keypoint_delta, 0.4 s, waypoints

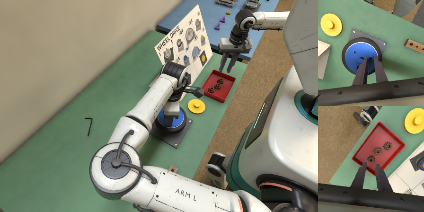R 332 636 666, 0 100 0, -100 0 3, 28. L 43 624 364, 0 100 0, -3 0 -100, 19. Base. Camera 730, 0 82 57, 100 0 0

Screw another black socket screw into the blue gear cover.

R500500500 L498500500500500509499500493 B500500500
